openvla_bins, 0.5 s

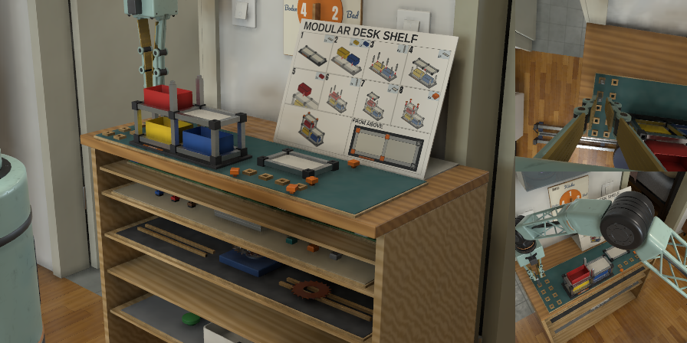R -264 -236 2073, 1 95 30, 73 20 -65, 22. Camera 558, -1 -95 -32

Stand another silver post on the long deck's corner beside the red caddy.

128 130 130 128 128 128 32
